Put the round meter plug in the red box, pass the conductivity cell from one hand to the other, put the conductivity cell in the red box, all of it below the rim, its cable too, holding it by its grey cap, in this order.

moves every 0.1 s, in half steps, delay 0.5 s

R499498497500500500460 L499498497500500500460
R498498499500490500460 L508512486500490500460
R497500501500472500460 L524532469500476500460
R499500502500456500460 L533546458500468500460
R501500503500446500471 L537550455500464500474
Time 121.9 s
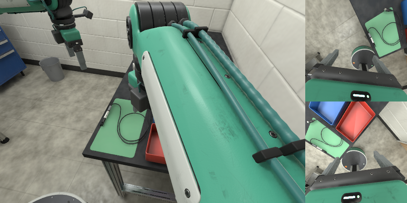C545 R502573308500600500565500424110e518531217 L429578385500600500565500424110e338537401

R498500504500436500500 L535550454500464500500
R497500503500428500500e501508507 L535550454500464500500
R498502504500424500500 L535552454500464500500
R498500506502422501500 L534554456501464498500e550508495
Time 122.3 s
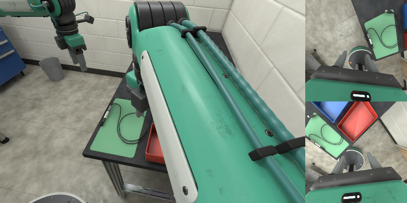C545 R502573309500600500578500437048e519532218 L433584379500600500576500435037e343539402

R498502506502422501500 L533564458501466498500e552516494
R498500506501422498500 L531574457500466500500
R498500504501428498500 L526586463500472500500
R498500504500438500500 L519594475501480498500
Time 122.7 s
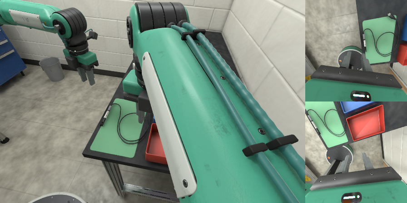C545 R502573310500600500599500485040e519534219 L441596370499600500591500458032e354541401

R497500503500448500500e500502506 L509586484501488498500
R495500502501456498500 L501568492
R496498500501472498500 L499540497
R498498499500488500500 L498516499
